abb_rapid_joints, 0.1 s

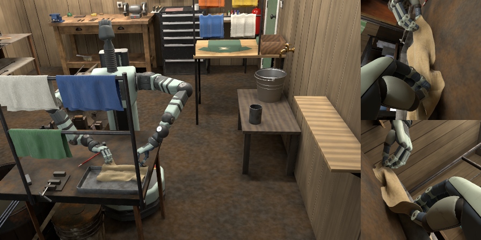R joints 97 17 19 105 -64 37 -100, 532 -8 760, 58 41 -70, 47 54 70, 0, tips 12 36 102, 17 47 104, 3 46 103, -11 45 102. L joints 96 51 64 91 18 -18 -126, 570 165 755, 36 -12 -93, -15 97 -19, 0, tips 13 -43 99, 17 -48 104, 3 -47 103, -11 -49 103. Torso joints 592. Base. Camera 1912 309 1724, -88 4 -47, 7 100 -4
T_ROB_R: MoveAbsJ [97.2,17.3,19.4,105.0,-63.9,37.4,-100.3], vmax, fine, tool0;
T_ROB_R: g_MoveTo 0.0;
T_ROB_R: Set_thumb [12.3,35.7,102.4];
T_ROB_R: Set_index [17.0,47.4,104.1];
T_ROB_R: Set_middle [3.2,45.6,103.5];
T_ROB_R: Set_ring [-10.6,44.7,102.4];
T_ROB_L: MoveAbsJ [95.7,50.5,64.1,91.1,18.3,-17.8,-125.9], vmax, fine, tool0;
T_ROB_L: g_MoveTo 0.0;
T_ROB_L: Set_thumb [13.1,-42.6,99.0];
T_ROB_L: Set_index [17.2,-47.6,103.6];
T_ROB_L: Set_middle [3.4,-47.3,102.9];
T_ROB_L: Set_ring [-10.8,-49.0,102.5];
Set_torso [592.1];
Set_base [0.0,0.0,0.0];

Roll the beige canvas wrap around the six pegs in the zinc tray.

T_ROB_R: MoveAbsJ [97.6,17.3,19.3,105.2,-63.1,37.5,-99.8], vmax, fine, tool0;
T_ROB_R: Set_thumb [15.7,56.1,92.2];
T_ROB_R: Set_index [16.6,34.2,98.6];
T_ROB_R: Set_middle [3.4,41.2,101.8];
T_ROB_R: Set_ring [-10.6,44.0,102.3];
T_ROB_L: MoveAbsJ [96.0,50.4,63.8,91.2,18.8,-17.6,-126.0], vmax, fine, tool0;
T_ROB_L: Set_thumb [15.1,-53.6,93.0];
T_ROB_L: Set_index [17.2,-35.6,98.6];
T_ROB_L: Set_middle [3.4,-44.3,101.9];
T_ROB_L: Set_ring [-10.8,-46.0,102.5];
